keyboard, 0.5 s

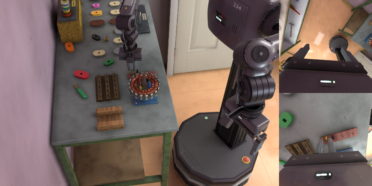R -72 1218 1199, 0 100 0, 100 0 -8, 16. L 258 801 514, 0 100 0, -53 0 85, 110. Base. Camera 1269, -2 76 65, 100 3 0

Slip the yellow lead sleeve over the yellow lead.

R> d1 f13
